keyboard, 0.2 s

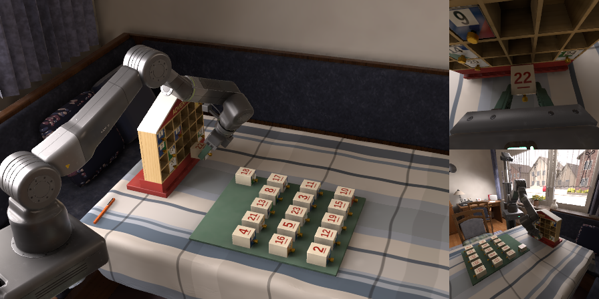R -115 1051 1725, -53 81 23, 40 0 91, 45. Base. Camera 1134, -2 52 85, 100 5 0

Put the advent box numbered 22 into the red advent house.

> a2 w1 x4
